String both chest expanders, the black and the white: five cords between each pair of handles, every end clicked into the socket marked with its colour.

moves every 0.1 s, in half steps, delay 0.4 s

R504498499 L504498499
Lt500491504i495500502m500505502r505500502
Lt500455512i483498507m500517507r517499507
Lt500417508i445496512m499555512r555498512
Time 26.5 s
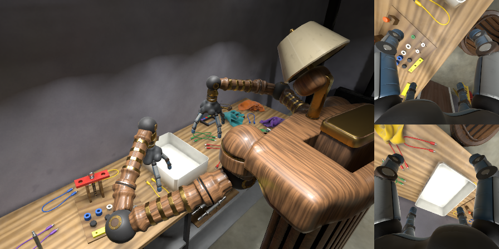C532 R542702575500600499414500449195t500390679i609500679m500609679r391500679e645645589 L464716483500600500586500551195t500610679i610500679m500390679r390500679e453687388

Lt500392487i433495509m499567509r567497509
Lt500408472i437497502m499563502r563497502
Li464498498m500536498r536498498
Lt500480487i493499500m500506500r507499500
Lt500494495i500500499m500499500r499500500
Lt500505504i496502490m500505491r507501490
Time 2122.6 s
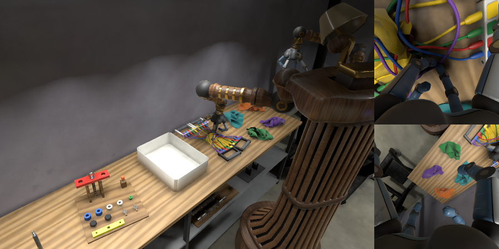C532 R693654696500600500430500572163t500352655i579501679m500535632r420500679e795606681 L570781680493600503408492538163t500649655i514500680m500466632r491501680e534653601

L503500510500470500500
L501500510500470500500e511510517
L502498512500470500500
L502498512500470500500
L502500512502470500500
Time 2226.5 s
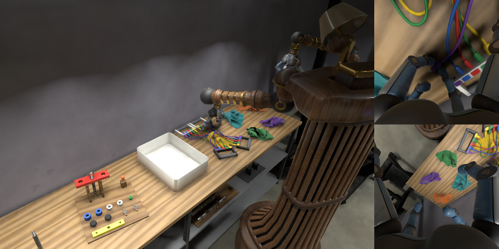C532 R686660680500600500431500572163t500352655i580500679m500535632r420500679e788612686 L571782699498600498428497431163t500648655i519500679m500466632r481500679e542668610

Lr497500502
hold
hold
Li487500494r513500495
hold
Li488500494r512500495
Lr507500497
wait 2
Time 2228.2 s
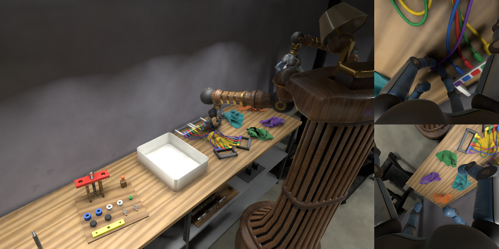C532 R686660680500600500431500572163t500352655i580500679m500535632r420500679e788612686 L571782699498600498428497431163t500648655i515500677m500466632r485500678e542669610

Lr508500496
hold
hold
hold
hold
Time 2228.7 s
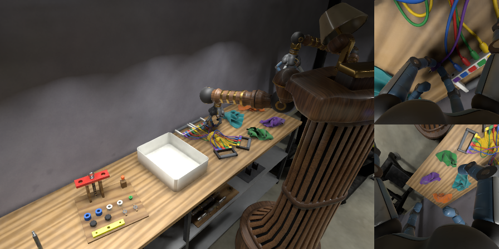C532 R686660680500600500431500572163t500352655i580500679m500535632r420500679e788612686 L571778699498600498428497431163t500648655i514500677m500466632r485500678e541667609

hold
L502486498
L500474500500498502500
L493472505503490506500
L487476510505480509500e501482506
L480486513508474511500e503486510
L478494515508470513500
L478500515508468515500
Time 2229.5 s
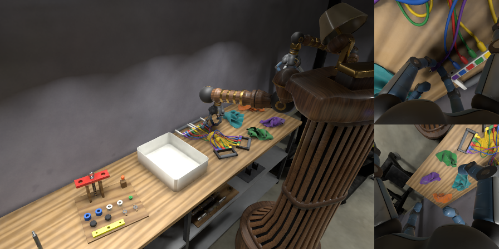C532 R686660680500600500431500572163t500352655i580500679m500535632r420500679e788612686 L571775699497600498429496430163t500648655i514500677m500466632r485500678e541665609

L478500515508470515500
L478498515508470515500
L478498515508470515500
L478500515510470515500e518502526
L480500513508472515500
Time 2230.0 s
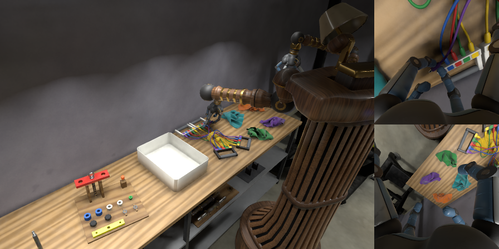C532 R686660680500600500431500572163t500352655i580500679m500535632r420500679e788612686 L564773703485599502451495413163t500648655i514500677m500466632r485500678e541662611

L487504508505480509500
L494510503503490506500
L498506500
hold
hold
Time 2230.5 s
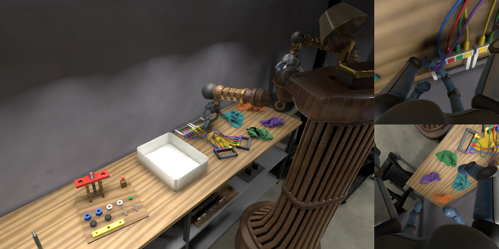C532 R686660680500600500431500572163t500352655i580500679m500535632r420500679e788612686 L558773708471596503477497403163t500648655i514500677m500466632r485500678e544662615

L502498498502500500500
hold
hold
hold
L502500500
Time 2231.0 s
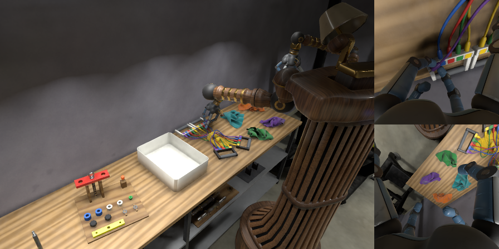C532 R686660680500600500431500572163t500352655i580500679m500535632r420500679e788612686 L557775708470595503480497402163t500648655i514500677m500466632r485500678e546664616

L502504502498500502500
L502504502
L504504499501500504500
L502504498
L502504498501500504500
L502504498
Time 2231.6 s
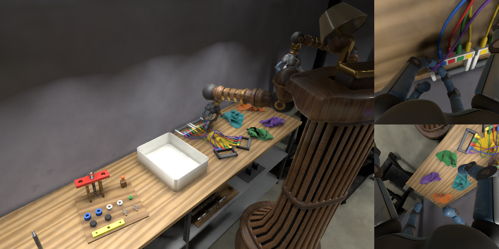C532 R686660680500600500431500572163t500352655i580500679m500535632r420500679e788612686 L557775709470595503480497402163t500648655i514500677m500466632r485500678e546664617

L502506498500500502500
hold
hold
L501500496i493500497
L501494496
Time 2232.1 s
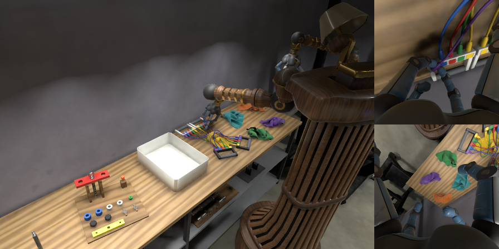C532 R686660680500600500430500572163t500352655i580500679m500535632r420500679e788612686 L557776709467594504480497402163t500648655i513500677m500466632r484500678e547665618

L500492498
L500488498
L502490498
hold
hold
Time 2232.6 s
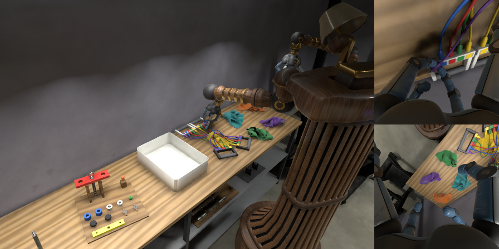C532 R686660680500600500431500572163t500352655i580500679m500535632r420500679e788612686 L557776709466594504480497402163t500648655i514500677m500466632r484500679e547665618

Li492500496
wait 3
L502500498501496494500
L500502498501494490500
L500502498501494494500
L502504500
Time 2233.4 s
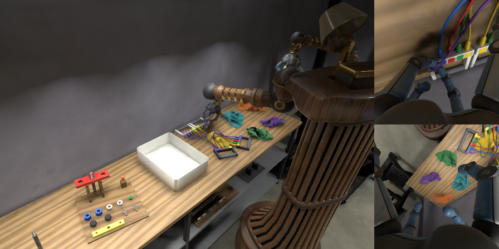C532 R686660680500600500431500572163t500352655i580500679m500535632r420500679e788612686 L557775709466594504480497402163t500648655i514500677m500466632r484500679e547664617

L502506498500500502500
L504506497501500504500e510500513
L504506497503500506500
L502508498
L502510498501500504500
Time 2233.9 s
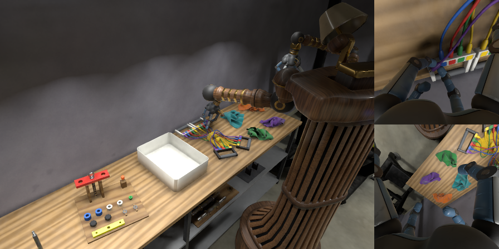C532 R686660680500600500431500572163t500352655i580500679m500535632r420500679e788612686 L557776709471596503484498401163t500648655i514500677m500466632r484500679e546666616

L502510498
Li494499497r510499495
hold
hold
L501500496
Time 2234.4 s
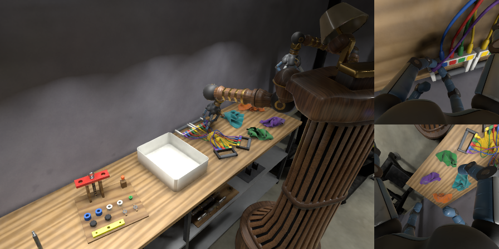C532 R686660680500600500430500572163t500352655i580500679m500535632r420500679e788612686 L557777709467594504484499401163t500648655i512501677m500466632r483500679e547665618

L501496496
L502492498
L502488498
hold
L500494498
hold
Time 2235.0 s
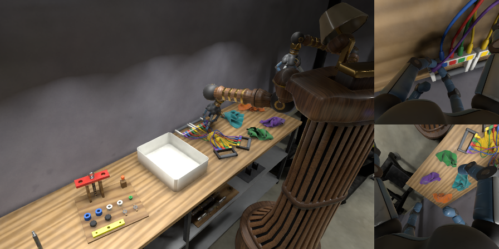C532 R686660680500600500431500572163t500352655i580500679m500535632r420500679e788612686 L557777709466594504484499401163t500648655i513500677m500466632r483500679e547665618

hold
L502498498
hold
hold
hold
Li484500490r517500490
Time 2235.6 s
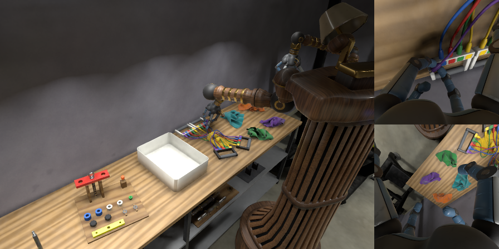C532 R686660680500600500431500572163t500352655i580500679m500535632r420500679e788612686 L557775709467594504484499401163t500648655i513500677m500466632r483500679e546664617

hold
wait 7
L506498497500492498500
L507496495501480496500
L511496492501472496500
L513496490501466494500e512512510
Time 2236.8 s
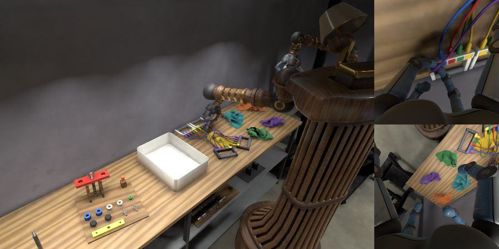C532 R686660680500600500431500572163t500352655i580500679m500535632r420500679e788612686 L557775709467594504484499401163t500648655i513500677m500466632r484500679e546664617

L515498490503464493500e509512507
L513496490503464493500e509516507
L513498490501464492500e508516503
L513496490501464494500
L513496490503464493500
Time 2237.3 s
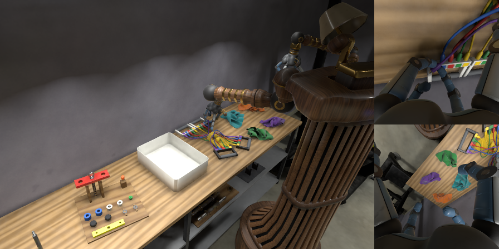C532 R686660680500600500431500572163t500352655i580500679m500535632r420500679e788612686 L560775707471596498508500400163t500648655i513500677m500466632r484500679e547666618

L513498490503466493500
L513498490503466492500
L515496490501464492500e507512503
L513496490501464494500e504508499
L513500490503466493500
